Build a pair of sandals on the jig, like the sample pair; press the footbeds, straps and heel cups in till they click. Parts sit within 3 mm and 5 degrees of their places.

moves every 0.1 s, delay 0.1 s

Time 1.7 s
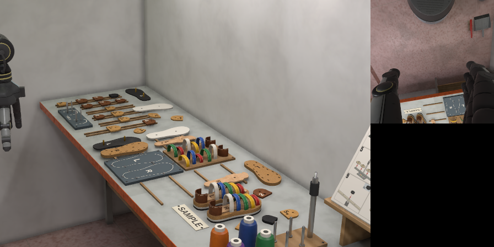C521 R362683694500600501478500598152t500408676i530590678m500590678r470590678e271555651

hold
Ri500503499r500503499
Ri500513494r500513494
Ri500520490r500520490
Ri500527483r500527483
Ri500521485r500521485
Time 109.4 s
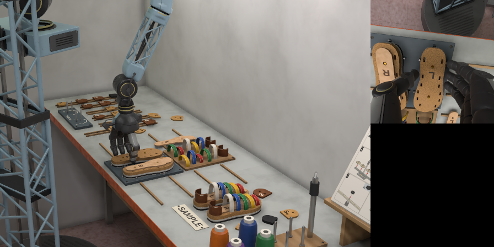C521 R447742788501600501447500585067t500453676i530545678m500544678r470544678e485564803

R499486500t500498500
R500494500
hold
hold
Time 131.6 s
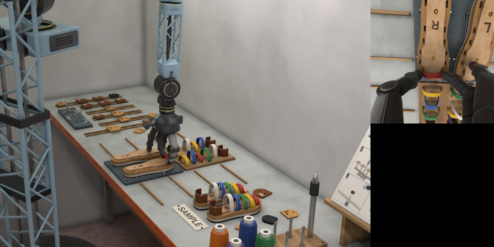C521 R486739777500600500453500588045t500465676i530595676m500533678r470595676e481554781

R500485500i500508496r500508496
Rt500498500i500519490r500519490
R500499501500501500500i500520488r500520488
R500500500i500516489r500515489
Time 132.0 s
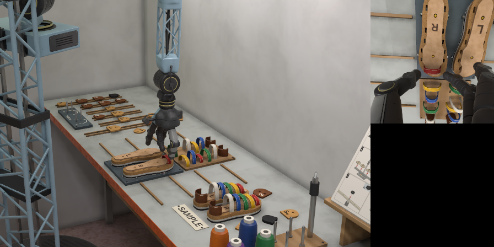C521 R486735777500600500453500588052t500461676i530608670m500536678r470609669e479549780

Ri500511491m500501500r500506495
Rt500503500i500510492m500497500r500511490
R500501500t500507500m500493500
Rt500510500m500490500
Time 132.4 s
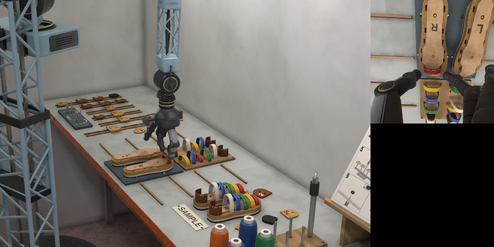C521 R486735777500600500453500588050t500462676i530624658m500535678r470616664e479549780

R500502501t500511500m500489500
Rt500512500m500489500
R500502500t500503499i500499501m500495499r500506495
Rt500514495i500496503m500479492r500503498
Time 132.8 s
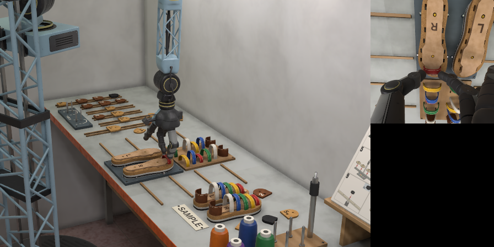C521 R486735778500600500453500588025t500474676i530625657m500523678r470619662e480550781

R499501500t500501500i500499500m500499500r500505495
R500502500t500502501i500501499m500502502r500503497
R500505500t500506499i500500501m500492498r500499500
R500508500t500498502i500501499m500502502r500502499
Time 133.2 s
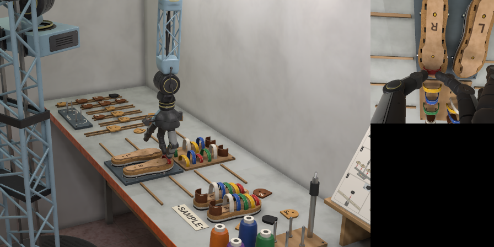C521 R486736778500600500453500588016t500478675i530624657m500518677r470624658e480550781

R500512500t500501500m500498500r500501499
R500516499t500501500i500499501m500497500r500498502
R500519499i500499500m500497501r500493505
R500520499r500493505
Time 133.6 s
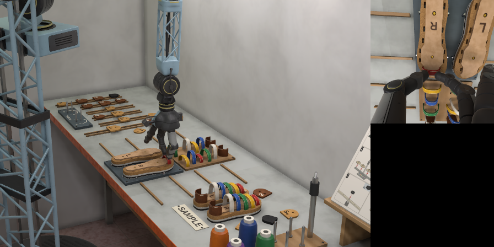C521 R486737778500600500453500588014t500479674i530620661m500516674r470622659e481552781

R500520499r500495504
Ri500498502r500499501
hold
Ri500498502
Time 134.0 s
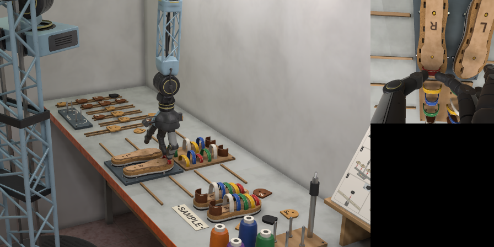C521 R486737778501600499453501588014t500479674i530619662m500516674r470617663e481552782

R500518499m500497502r500501500
R500513499t500495502i500501499m500505504r500502498
R500505499t500482502i500505496m500520505r500505496
R500496499t500472502i500507494m500531505r500506494
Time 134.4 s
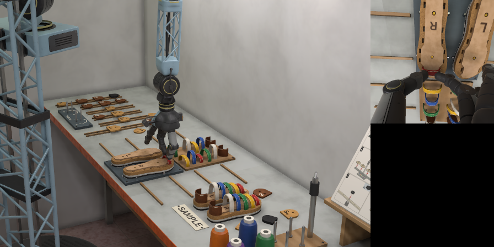C521 R486737778501600499453501588014t500478674i530618663m500516674r470618662e481552782

R500487499t500472501m500529502r500506495
R499485500m500516500
Rt500493500
Rt500498500
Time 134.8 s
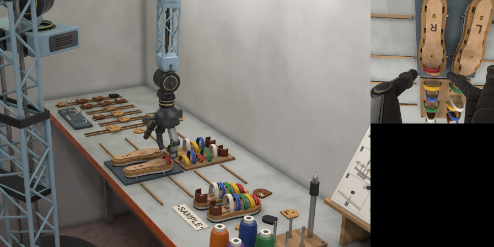C521 R486733777500600500453500588073t500451676i530624657m500547678r470625656e479548780

R501500500
hold
hold
hold
